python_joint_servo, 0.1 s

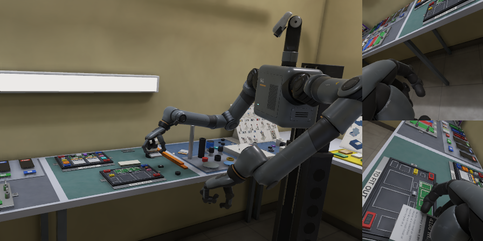R joints 11 30 -18 101 30 -65 22, 584 -219 94, -7 19 -98, 99 11 -5, 30, tips 17 15 110, 27 78 111, 6 45 63, -14 43 56. L joints 22 98 -70 108 -42 9 115, 439 339 100, 1 0 -100, -84 55 -1, 16, tips 17 -24 108, 26 -69 109, 6 -44 75, -13 -40 66. Torso joints 701. Base. Camera 766 1241 588, -20 -96 -21, -98 19 8
right.servo_j([0.190, 0.517, -0.316, 1.762, 0.531, -1.134, 0.392])
right.gripper.move(0.030)
right.move_thumb(0.017, 0.015, 0.110)
right.move_index(0.027, 0.078, 0.111)
right.move_middle(0.006, 0.045, 0.063)
right.move_ring(-0.014, 0.043, 0.056)
left.servo_j([0.391, 1.708, -1.217, 1.885, -0.728, 0.149, 2.006])
left.gripper.move(0.016)
left.move_thumb(0.017, -0.024, 0.108)
left.move_index(0.026, -0.069, 0.109)
left.move_middle(0.006, -0.044, 0.075)
left.move_ring(-0.013, -0.040, 0.066)
torso.move(0.701)
base.move(0.000, 0.000, 0.000)

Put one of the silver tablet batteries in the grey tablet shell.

right.servo_j([0.293, 0.455, -0.391, 1.601, 0.530, -1.064, 0.350])
right.gripper.move(0.014)
right.move_thumb(0.020, 0.032, 0.106)
right.move_index(0.026, 0.063, 0.106)
right.move_ring(-0.013, 0.043, 0.056)
left.servo_j([0.389, 1.708, -1.215, 1.886, -0.726, 0.149, 2.004])
left.move_thumb(0.017, -0.023, 0.108)
left.move_index(0.026, -0.069, 0.108)
left.move_middle(0.006, -0.044, 0.074)
